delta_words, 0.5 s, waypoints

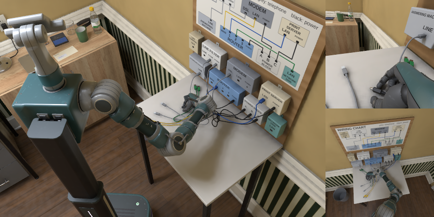R 26 1233 1048, -51 86 7, 4 -6 100, 9, tips 17 30 124, 15 64 125, 6 44 74, -10 40 66, -21 39 60. Base. Camera 1248, -6 76 65, 100 8 0

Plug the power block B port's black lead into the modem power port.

R down 2 near 1 tipaway 0 close 9t498506500i501492500m500500500r500500500l500500500 B500500500
